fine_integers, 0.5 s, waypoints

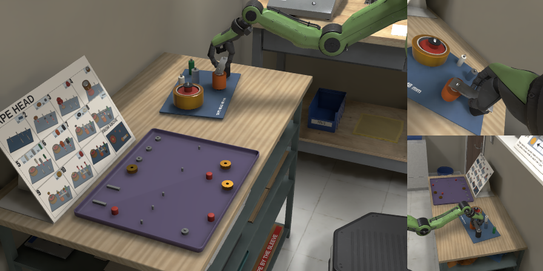R 719 -167 88, 0 -2 -100, 100 0 0, 23, tips 15 28 124, 24 66 125, 6 66 125, -10 43 56. Base. Camera 378 1586 918, 19 -82 -54, -98 -22 -2
71922,-16729,8803,22155,22099,-236,2252,1529,2813,12408,2371,6565,12547,647,6565,12519,-987,4295,5586,0,0,0

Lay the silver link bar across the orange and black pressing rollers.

71941,-16758,9348,22184,22013,-209,3151,1494,2280,12441,2375,7063,12557,659,7053,12554,-985,4299,5578,-9,0,-9
